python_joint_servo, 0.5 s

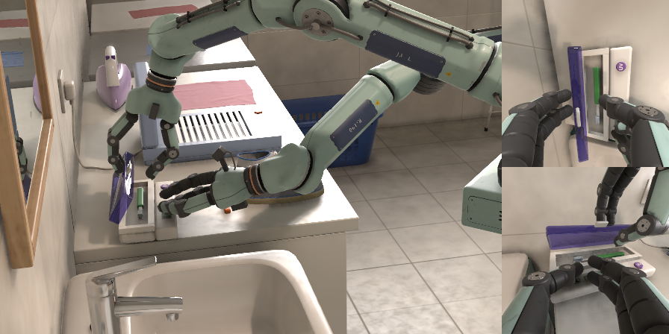R joints -42 101 23 41 57 -53 37, 715 465 55, 88 36 -31, 38 -92 1, 6, tips 0 -15 176, 15 13 178, -15 14 178. L joints 13 55 6 55 -61 64 33, 819 445 109, 26 24 -94, -69 -63 -35, 45, tips 0 35 177, 15 -33 178, -15 -33 178. Torso joints 543. Camera -337 1605 759, 55 -74 -38, -81 -58 -5
right.servo_j([-0.736, 1.760, 0.399, 0.720, 0.991, -0.918, 0.641])
right.gripper.move(0.006)
right.move_thumb(0.000, -0.015, 0.176)
right.move_index(0.015, 0.013, 0.178)
right.move_middle(-0.015, 0.014, 0.178)
left.servo_j([0.223, 0.958, 0.107, 0.957, -1.061, 1.117, 0.575])
left.gripper.move(0.045)
left.move_thumb(0.000, 0.035, 0.177)
left.move_index(0.015, -0.033, 0.178)
left.move_middle(-0.015, -0.033, 0.178)
torso.move(0.543)

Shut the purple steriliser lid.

right.servo_j([-0.735, 1.760, 0.399, 0.720, 0.990, -0.917, 0.642])
right.move_index(0.015, 0.014, 0.178)
left.servo_j([0.237, 0.951, 0.134, 1.018, -0.999, 1.194, 0.524])
